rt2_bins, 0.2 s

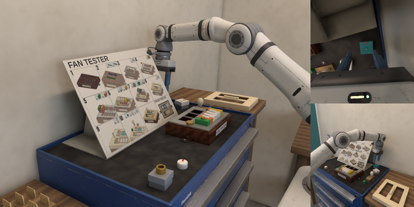R 748 -98 91, 0 12 -99, 100 -9 -1, 57. Camera 48 828 389, 59 -75 -30, -78 -62 1

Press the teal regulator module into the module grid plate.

0 136 129 120 128 127 128 123
